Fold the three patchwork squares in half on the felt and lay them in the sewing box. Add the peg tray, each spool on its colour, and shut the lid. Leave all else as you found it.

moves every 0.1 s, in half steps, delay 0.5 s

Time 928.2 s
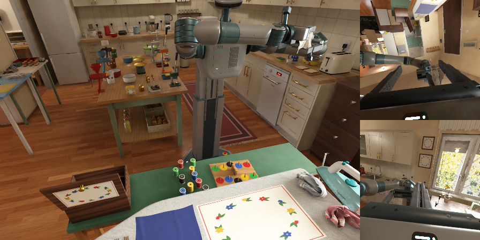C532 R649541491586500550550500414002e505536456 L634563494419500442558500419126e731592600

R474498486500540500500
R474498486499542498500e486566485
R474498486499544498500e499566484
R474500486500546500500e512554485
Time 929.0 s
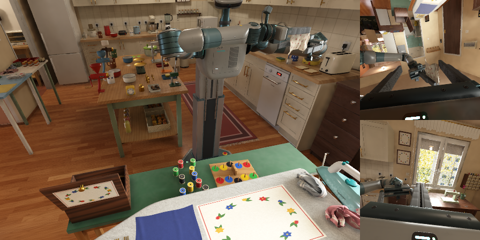C532 R641541483599500515515500401002e491546455 L634563493419500441559500419126e731592600

R479496492499532498500
R484496494500524500500
R488498496500518500500
hold
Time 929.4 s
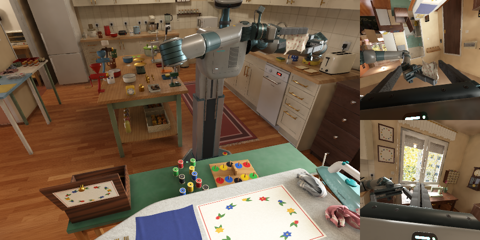C532 R637541480599500490490500401002e493553453 L634563493419500441559500419126e731592600

hold
hold
hold
hold
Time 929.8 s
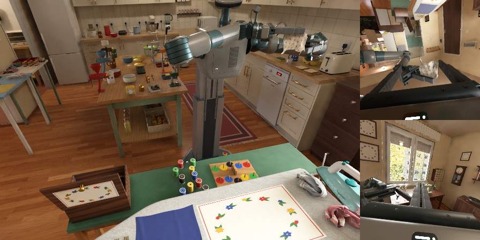C532 R634541479596499471471500404002e499551453 L634563493419500441559500419126e731592600

hold
hold
hold
hold
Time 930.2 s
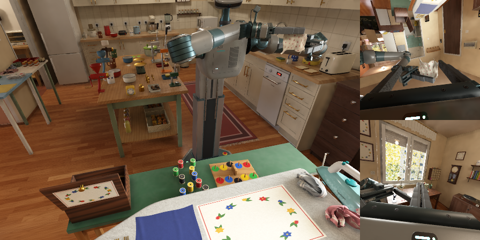C532 R634541478594499467467500406002e501550453 L634563493419500441559500419126e731592600

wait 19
R496498505500498500500 L499498503498500501500
R498498504500494500500 L502496503496500505500
R499498506500488500500 L508492505492500510500
R500498507500480500500 L513490506489500516500
R502500511500472500500 L518488505485500521500
R502500511500468500500 L521486508481500526500
R503500512500464500500 L526482507478500528500
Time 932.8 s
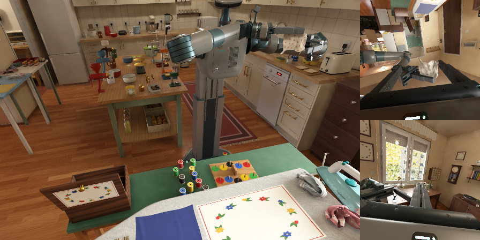C532 R634541478595499468468500405002e500550453 L634563493419499441559500419126e731593600

R502498515500462500500 L527482509477500531500
R501498516500460500500 L529482508477500531500
R501496516499460498500 L529482508478500533500
R500496514499462498500 L526482507477500531500
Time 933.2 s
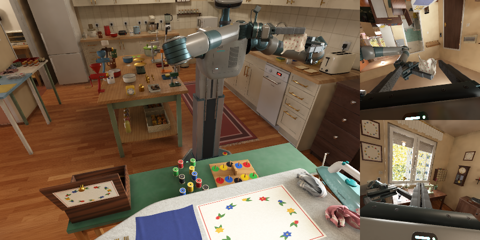C532 R635541479598500478478500402002e496552453 L636561494419488442558500419126e729603600

R501496513499464498500 L521482508479500530500
R501496513500466500500 L519482507479500527500
R501496513500466500500 L518482505481500526500
R504496514500468500500 L517484504481500526500
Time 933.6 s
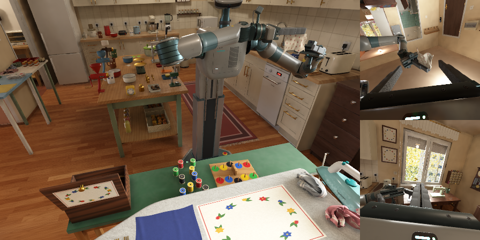C532 R636541481600500499499500400002e489553454 L641559495423468445558499419126e719626598

R504498514500468500500 L517484504481500526500
R506498513500466500500 L515486502481500526500
R506498513498466501500 L515486502483500525500e405566444
R507500515498468501500e545462504 L515486502483500525500e397564435
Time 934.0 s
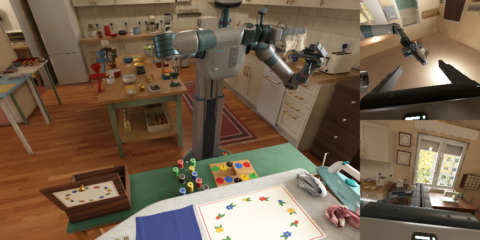C532 R637541483598499520520500402002e486547456 L645556496430449450559500419126e706645593

R509500514498470501500e547472503 L515484502483500525500e396558433
R510500512500474500500e549482499 L513484501483500525500e400548436
R511498510500478500500e547492496 L512484500482500523500e405538440
R512498511500482500500e542496495 L512484500480500525500e406530441
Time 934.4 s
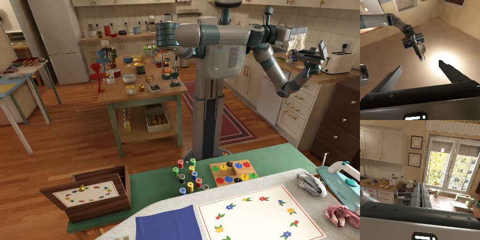C532 R638541485593499538538500407002e489539458 L649554496439434456559500419126e692658586

R513498509500488500500e536500496 L509484499481500526500e403526441
R515498509 L507484500481500526500
R517498508 L506484498481500526500e405518440
R521498508 L508482497480500529500e400512436
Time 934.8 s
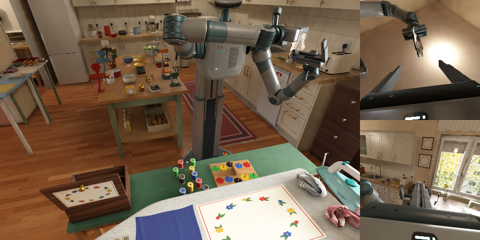C532 R640541487585500552552500415002e496533459 L651552496449422463559500419126e676668576

R523498507 L510482496477500531500e389506430
R527498504 L510480496476500534500e379498425
R528498506 L510480494475500532500e375490423
R526498507 L508482495477500531500e379482425
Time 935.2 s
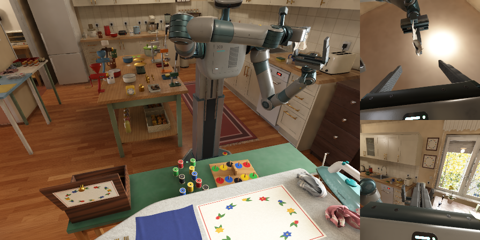C532 R642541487581500558558500419002e502533458 L653550495461412472559500419126e660673567

R526498507 L510482496479500530500
R524498508 L508486497483500525500e415478445
R521498508 L506488498487502517500e450484466
Le491494486
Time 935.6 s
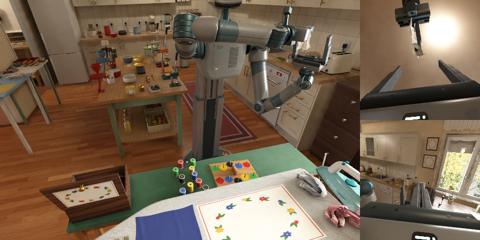C532 R646541488581500558558500419002e506533458 L655547494477404484559500419126e643674556

R508498505 L502496503e519502504
Le535506514
R502498503 L500498504499500503500
R504498502 L501496502498500504500
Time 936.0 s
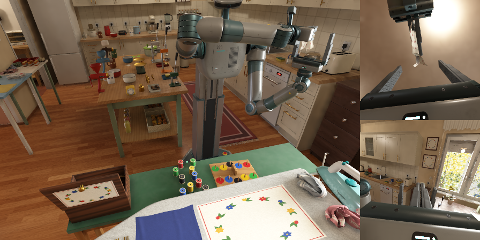C532 R651541489581500558558500419002e511533458 L657544493493400495559500419126e625671545

R502498503 L500496500496500505500
hold
R499498503
hold
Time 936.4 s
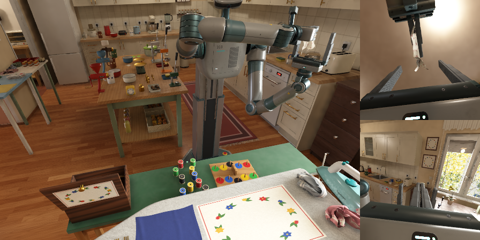C532 R652541489582500558558500418002e512533458 L657544493495400497558500419126e625671544

hold
hold
hold
R501500502 L500498504
